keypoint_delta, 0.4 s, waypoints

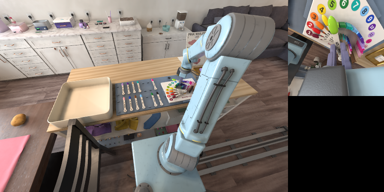R 260 482 517, 0 100 -1, 47 1 88, 11. Camera 608, 0 78 62, 100 0 0

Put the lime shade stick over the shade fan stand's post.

R500545500505500509495500491
